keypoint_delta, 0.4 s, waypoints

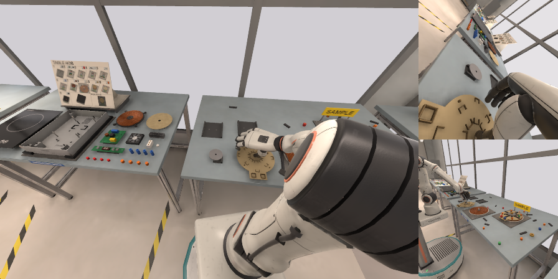R 206 587 463, -2 92 39, -88 -20 43, 71, tips 20 21 177, 30 113 178, 5 113 178, -18 114 172, -39 116 155. Base. Head -8 47. Camera 631, 0 73 68, 100 0 0

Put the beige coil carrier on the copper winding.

R476503503504502499496499502t501500500i500500500r500499500l500500500 E501500
